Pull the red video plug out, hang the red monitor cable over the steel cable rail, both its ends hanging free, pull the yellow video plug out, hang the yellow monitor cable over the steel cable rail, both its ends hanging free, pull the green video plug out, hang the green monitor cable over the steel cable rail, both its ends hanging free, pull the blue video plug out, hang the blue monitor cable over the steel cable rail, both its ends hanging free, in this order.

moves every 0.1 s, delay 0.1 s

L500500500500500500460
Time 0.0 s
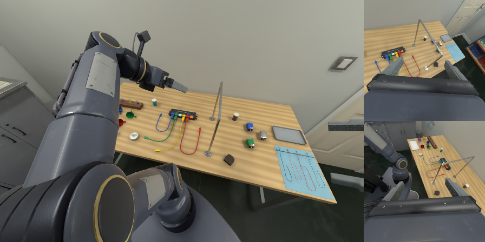C548 R573556284434559547549486586110e571536191 L493567354564563543568479430110e475537254

L500506506500500501460
L500516516500499503460
L501527528500497505500
R499499500 L502534537500496506460
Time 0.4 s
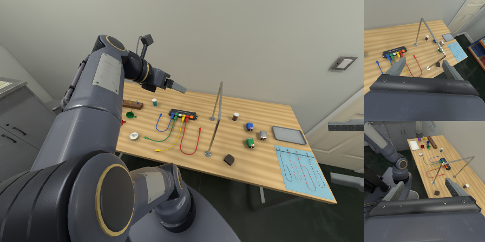C548 R573556284434559547549486586110e571536191 L493573361561566544570481431083e474536259

L503536541500496506460
L504536543501495504460
L507536545501493502467
L509536544502492500500
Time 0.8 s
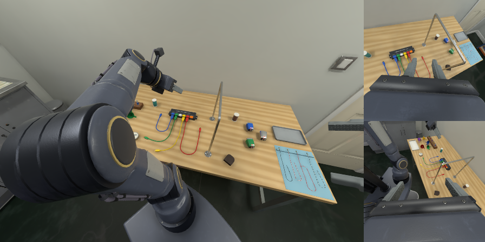C548 R573556284434559547549486586110e571536191 L495589379553570548576486436025e471532274

L510538541501492499500
L509541537500491500500
L507544532499491501500
L506549528499490501500
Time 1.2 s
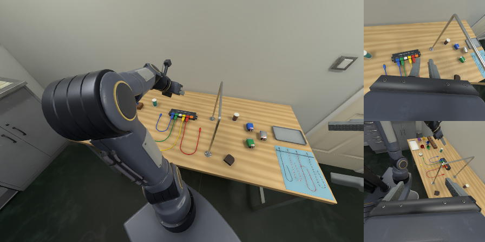C548 R573556284434559547549486586110e571536191 L499606395547570554583486446021e467533292

L505551522498490502500
L504554516497489503500
L504555506496489503500
L503556495494488502500
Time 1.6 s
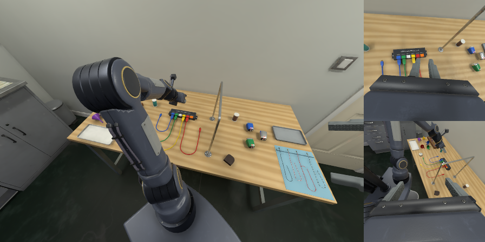C548 R573556284434559547549486586110e571535191 L501629402536574556590486460021e464537309

L503553485494488502500
L503551480495488503500
L503549484498491505500
L503547496501494508500
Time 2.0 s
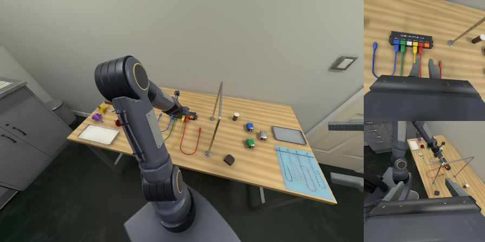C548 R573556284434559547549486586110e571536191 L503652396524579556596488475021e468541322

L501540506504496508500e524519538
L502529510505499507500e521517531
L501514508503500505500e512511518
L500504504e505504508
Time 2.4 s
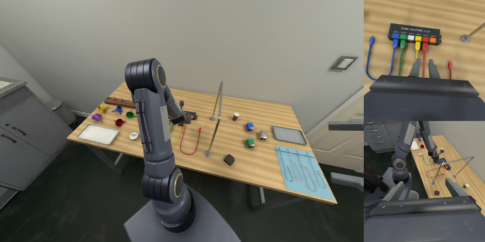C548 R573556284434559547549486586110e571536190 L503665399514578561598499478021e475548335

Le501501502
hold
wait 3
L499499498
hold
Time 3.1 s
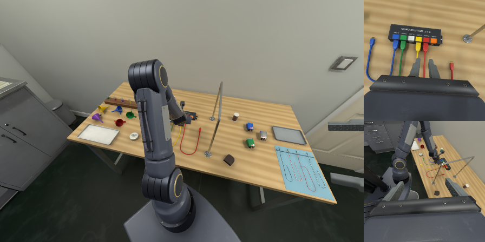C548 R573556284434559547549486586110e571536191 L503665400514578561598500478021e476548336

hold
hold
L501509503
L503519507
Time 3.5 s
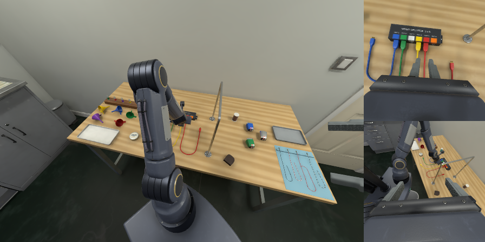C548 R573556284434559547549486586110e571536191 L503666400514578561598500478021e476549337

L504527510
L504528512500501500500
L504527514
L504523516
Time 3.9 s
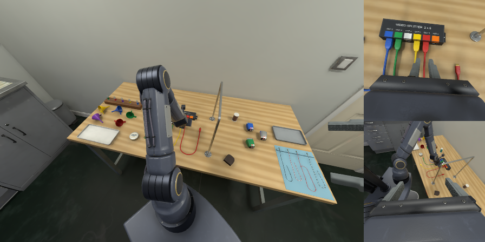C548 R573556284434559547549486586110e571536191 L505678406514579560597500477021e477560348

L504515516
L504506515
L504502513
L503500512
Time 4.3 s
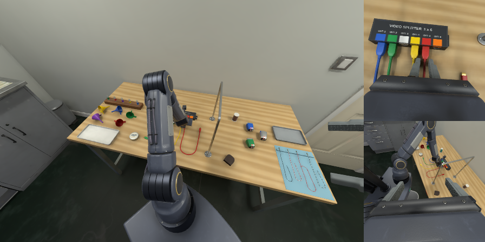C548 R573556284434559547549486586110e571536191 L507683413514579560597500477021e479565352

L503499511
L502499513
L501500509501500500479
hold
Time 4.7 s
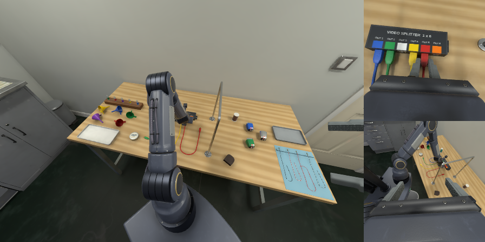C548 R573557284434559547549486586110e571536191 L508683417514579560597500477021e480566353

hold
hold
hold
hold
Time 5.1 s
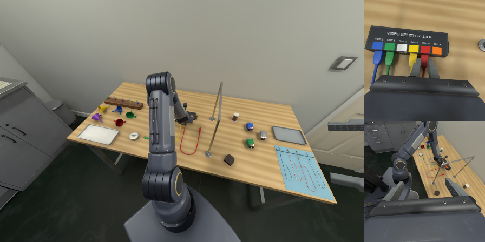C548 R573556284434559547549486586110e571536191 L508683417515578560597500477019e480566353

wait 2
L497499493e502497498
L496498486e500495496
L495493480500501502500e498490492
R499499496 L496484479500504504500e500483487
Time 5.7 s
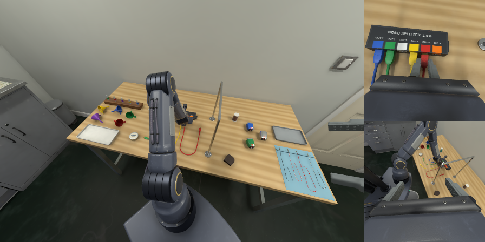C548 R573556284434559547549486586110e571536190 L507682413514578561597501476019e480564351

L502469491501509507500e508475480
L507460501502512509500e517470473
L509454503502514510500
L510451500503515511500
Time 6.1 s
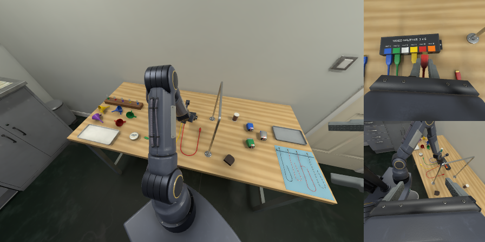C548 R573556284434559547549486586110e571535191 L509667412515578560591513461019e485552341

L510450497503515511500
L510450493503515511500
L511449491503515511500
L511449489503515511500
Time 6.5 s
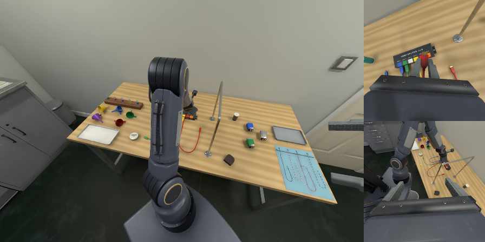C548 R573556284434559547549486586110e571536191 L514646410516578560577529443019e493541323

L511449488503515510500
L512448486503516511500e499484460
L512449486503515511500e494487463
L512449485504515511500e491490465
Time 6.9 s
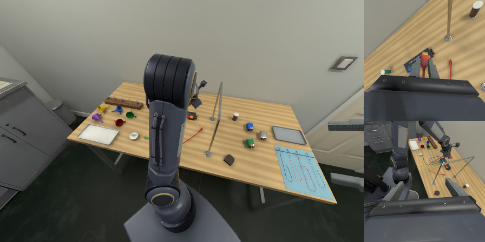C548 R573556284434559547549486586110e571536191 L519624405517578560557542429019e493534307

L513450484504515510500e489492467
L515451483504516510500
L517454482503516511500
L519457481503515511500
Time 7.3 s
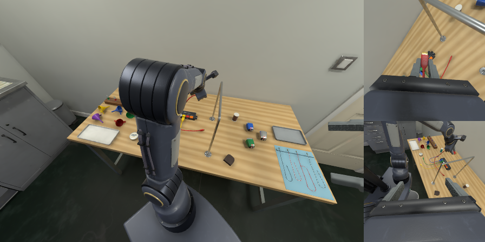C548 R573556284434559547549486586110e571536191 L525604397520578559532552421019e488531294

L522461480503515511500
L525463478503515511500
L528468476503515510500
L532472473503516510500
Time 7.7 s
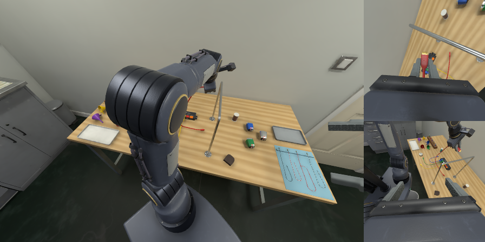C548 R573557284434559547549486586110e571535191 L536589389520579558505558419019e489531286

L536478471503516510500e503501491
L540484470502516510500
L543494468502516510500
L542504467502515510500
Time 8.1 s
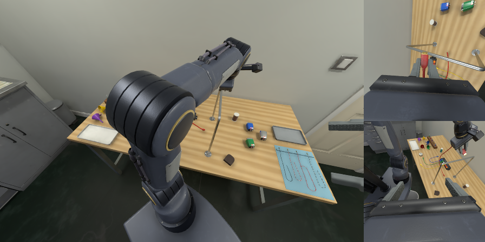C548 R573556284434559547549486586110e571536191 L555583375521580555474559424019e492531282

L537518468502514509500
L531531471502513509500
L522541476503512509500
L515547479503510508500
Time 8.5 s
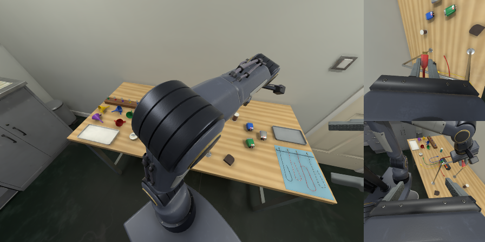C548 R573556284434559547549486586110e571536191 L566595365520581555455557431019e501533277

L508550482502509507500
L505552485502508507500
L502552487503507507500
L500554488503506506500
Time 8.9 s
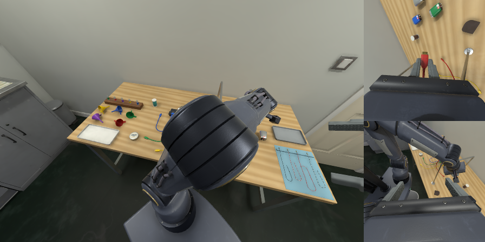C548 R573556284434559547549486586110e571536191 L570617358518581556441554440019e511536273

L499553489502506505500
L497553490502506505500
L495553491502505506500
L495552491502504505500
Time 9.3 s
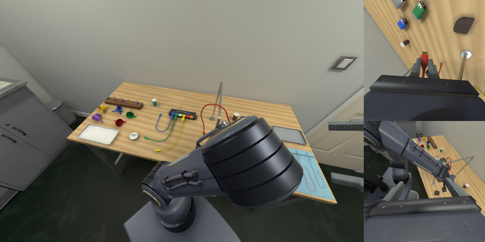C548 R573556284434559547549486586110e571536191 L569640354515581557432551447019e525543271

L495546493502504504500
L495537495501503503500
L495527496501502503500
L496521497
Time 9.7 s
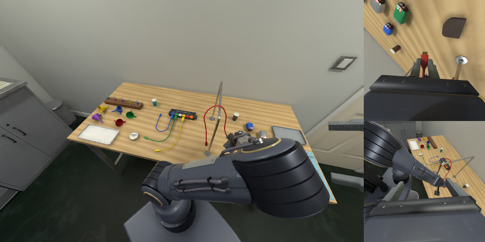C548 R573556284434559547549486586110e571536191 L567657352513580558427548451019e537552269

L498512498500501501500
hold
hold
hold
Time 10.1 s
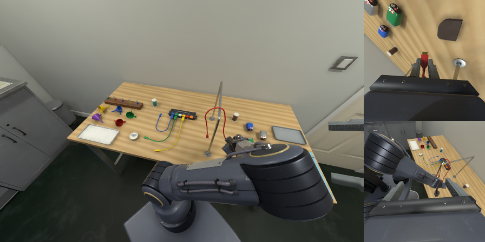C548 R573556284434559547549486586110e571536191 L567660351513580558426547452019e539554270

hold
hold
hold
hold
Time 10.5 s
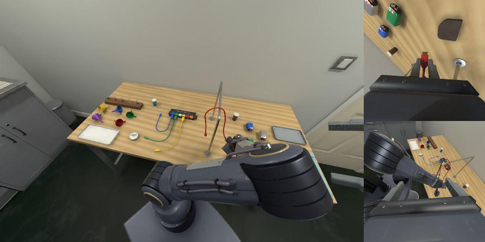C548 R573556284434559547549486586110e571536191 L567660351513580558426547452019e539554270

L498499501
hold
hold
L499500499
